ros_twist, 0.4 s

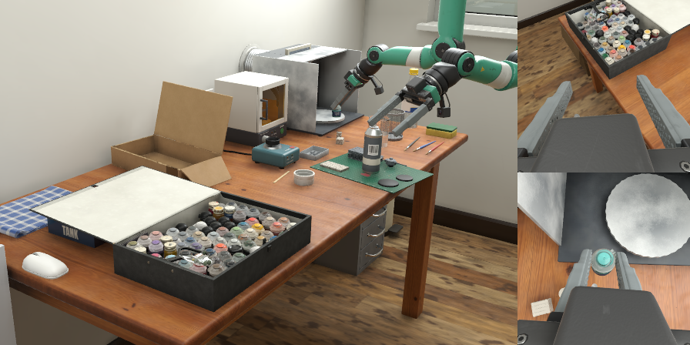R 155 -524 104, 25 -54 -80, -91 -42 0, 29. L 535 200 262, 84 0 -54, 0 -100 0, 80. Base. Camera 1509 1367 686, -45 -82 -34, -88 48 2

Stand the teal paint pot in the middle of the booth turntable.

right_twist: {linear: {x: -0.049, y: -0.196, z: -0.023}, angular: {x: 0.06, y: 0.03, z: -0.09}}
right_gripper: {position: 0.027}
left_twist: {linear: {x: 0.000, y: 0.000, z: 0.000}, angular: {x: 0.00, y: 0.00, z: 0.00}}
left_gripper: {position: 0.080}
cmd_vel: {linear: {x: 0.000, y: 0.000}, angular: {z: 0.000}}
